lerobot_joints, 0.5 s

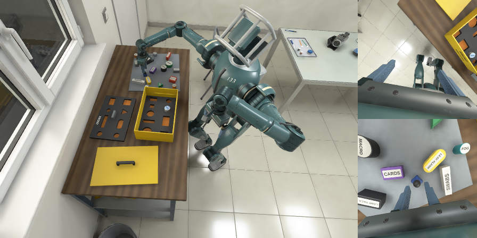R joints 104 87 -113 89 -89 82 -134, 382 -547 72, 0 1 -100, 69 72 1, 36. L joints 133 56 -100 115 -57 103 -120, 348 231 322, 0 0 -100, 0 -100 0, 110. Torso joints 348. Base. Camera 772 586 1107, -31 -48 -82, -87 49 4
{"right_j1.pos": 104.5, "right_j2.pos": 87.1, "right_j3.pos": -112.9, "right_j4.pos": 89.1, "right_j5.pos": -88.7, "right_j6.pos": 81.6, "right_j7.pos": -134.3, "right_grip.pos": 32, "left_j1.pos": 133.4, "left_j2.pos": 55.8, "left_j3.pos": -100.3, "left_j4.pos": 114.6, "left_j5.pos": -57.1, "left_j6.pos": 103.2, "left_j7.pos": -119.5, "left_grip.pos": 100, "t1.pos": 348.2, "forward.pos": 0.0, "left.pos": 0.0, "turn_left.pos": 0.0}

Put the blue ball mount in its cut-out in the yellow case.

{"right_j1.pos": 100.8, "right_j2.pos": 86.1, "right_j3.pos": -114.5, "right_j4.pos": 88.3, "right_j5.pos": -88.9, "right_j6.pos": 76.4, "right_j7.pos": -134.6, "right_grip.pos": 32, "left_j1.pos": 133.4, "left_j2.pos": 55.8, "left_j3.pos": -100.3, "left_j4.pos": 114.6, "left_j5.pos": -57.1, "left_j6.pos": 103.2, "left_j7.pos": -119.5, "left_grip.pos": 100, "t1.pos": 348.2, "forward.pos": -0.2, "left.pos": -0.1, "turn_left.pos": 0.0}
